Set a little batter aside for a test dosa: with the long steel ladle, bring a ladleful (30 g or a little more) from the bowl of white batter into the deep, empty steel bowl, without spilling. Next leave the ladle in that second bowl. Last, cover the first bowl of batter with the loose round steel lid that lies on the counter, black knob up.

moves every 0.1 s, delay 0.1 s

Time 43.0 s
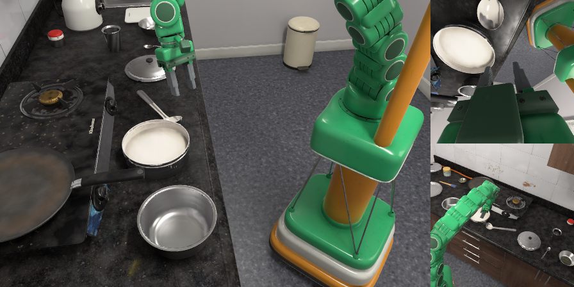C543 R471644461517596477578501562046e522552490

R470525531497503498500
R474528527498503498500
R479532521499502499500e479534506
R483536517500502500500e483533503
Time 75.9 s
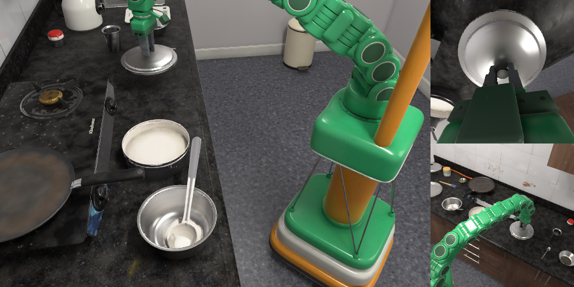C543 R436655535500600501532499595027e500575518

R509498449
R509498449
R508499449
R508500449
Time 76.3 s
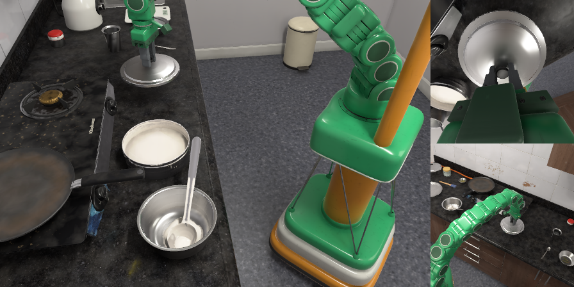C543 R440653513499600501532499595027e504567507

R509500450
R509499450
R508498449
R508499449
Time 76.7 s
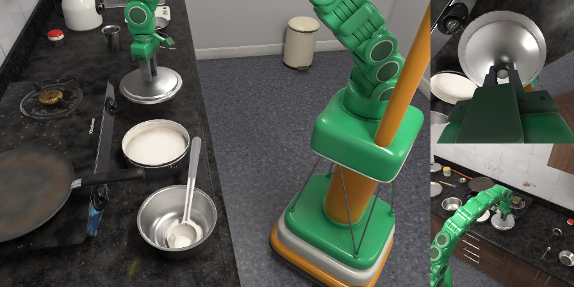C543 R444653491500600501532500595027e507563494

R509500449
R509500449
R509500449
R509499449
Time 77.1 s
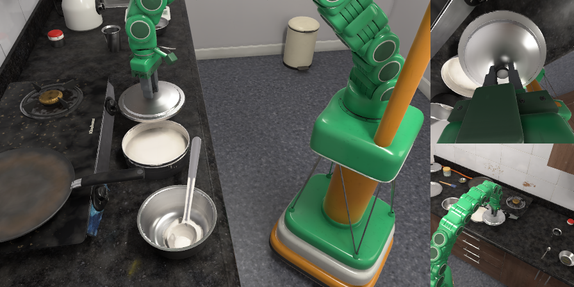C543 R447653468500600500532500595027e509561479

R509499450
R508501454
R507503457
R506506464
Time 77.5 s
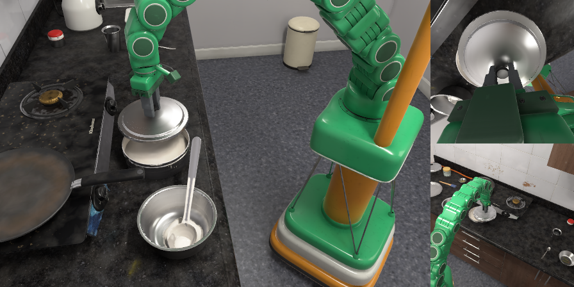C543 R451654447500600500532500595027e511561465

R506508471
R504507480
R502505487
R501503493
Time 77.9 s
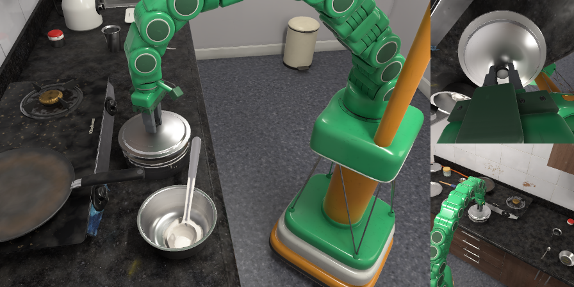C543 R453657435500600500532500595027e512563456

hold
hold
hold
hold
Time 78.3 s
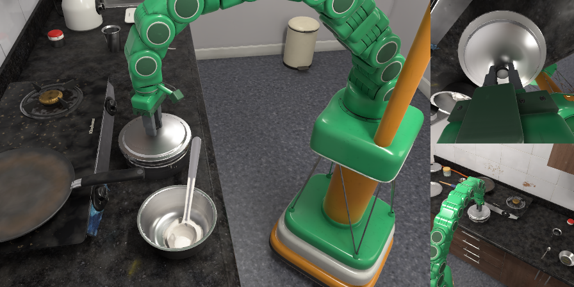C543 R453658434500600500532500595027e512564454

hold
R500499501
hold
hold
